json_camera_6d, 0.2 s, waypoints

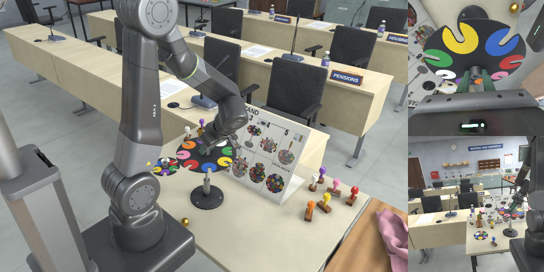R 8 45 1056, -34 48 81, -76 37 -54, 27. Base. Camera 850, -2 -83 -55
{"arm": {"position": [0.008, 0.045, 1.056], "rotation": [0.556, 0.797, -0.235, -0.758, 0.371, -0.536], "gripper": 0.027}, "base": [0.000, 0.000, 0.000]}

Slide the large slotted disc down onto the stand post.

{"arm": {"position": [0.007, 0.056, 1.063], "rotation": [0.548, 0.801, -0.240, -0.767, 0.366, -0.528], "gripper": 0.000}, "base": [0.000, 0.000, 0.000]}
